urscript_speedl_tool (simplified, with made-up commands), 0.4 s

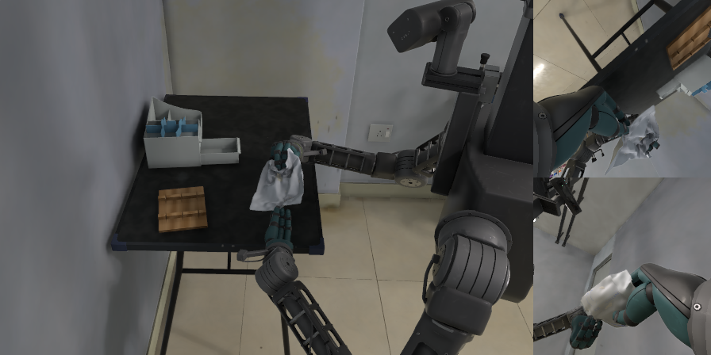R 62 806 1068, -15 20 -97, -38 -92 -13, 24, tips 15 28 125, 23 67 125, 6 67 125, -10 40 66. L 40 834 933, 9 -40 91, -3 -92 -40, 0, tips 16 -43 125, 22 -54 127, 4 -44 123, -12 -47 122. Base. Camera 1737, 1 61 79, 100 -2 0

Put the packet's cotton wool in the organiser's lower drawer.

right: speedl(in_tool([-0.002, 0.012, 0.000, 0.00, 0.00, 0.00]), a=5)
right: rq_move(234)
right: set_thumb([0.000, 0.017, 0.000])
right: set_index([0.000, -0.014, 0.000])
right: set_middle([0.000, -0.015, 0.000])
right: set_ring([0.000, 0.000, 0.000])
left: speedl(in_tool([0.000, 0.000, 0.000, 0.00, 0.00, 0.00]), a=5)
left: rq_move(255)
left: set_thumb([0.000, 0.000, 0.000])
left: set_index([0.000, 0.000, 0.000])
left: set_middle([0.000, 0.000, 0.000])
left: set_ring([0.000, 0.000, 0.000])
set_base([0.000, 0.000, 0.000])
